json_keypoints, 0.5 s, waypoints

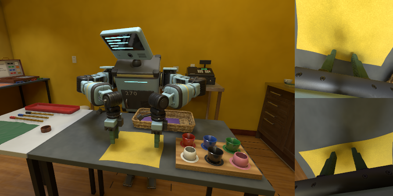R 598 -23 32, -1 -1 -100, -100 3 1, 40. L 602 191 34, 0 0 -100, -100 3 0, 40. Base. Camera 1232 221 435, -95 -12 -27, -13 99 1
{"right": {"points": [599.2, -22.5, 151.7, 628.0, -24.5, 31.4, 568.1, -22.4, 31.9]}, "left": {"points": [602.4, 191.5, 154.3, 572.0, 192.4, 34.4, 632.1, 190.4, 34.2]}, "base": [0.0, 0.0, 0.000]}

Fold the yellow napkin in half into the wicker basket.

{"right": {"points": [594.8, -20.9, 133.1, 624.1, -23.0, 13.0, 564.2, -20.9, 13.3]}, "left": {"points": [603.8, 192.6, 135.6, 573.9, 193.4, 15.5, 634.0, 191.4, 15.6]}}
